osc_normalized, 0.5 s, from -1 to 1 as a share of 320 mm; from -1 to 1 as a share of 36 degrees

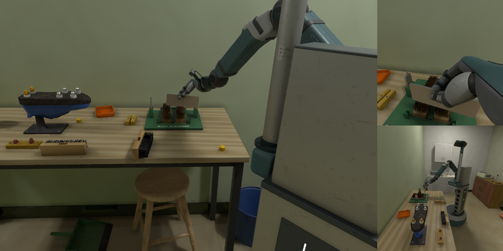R 106 728 153, -42 57 -71, 72 68 13, 0, tips 15 39 124, 21 53 125, 4 54 125. Base. Camera -670 -141 522, 63 66 -40, 73 -68 2

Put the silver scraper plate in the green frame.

[-0.080, 0.087, -0.136, 0.014, -0.044, 0.076, 1.00, 0.000, 0.000, 0.000, 0.000, 0.000, 0.000, 0.000, 0.000, 0.000, 0.000, 0.000, 0.000]
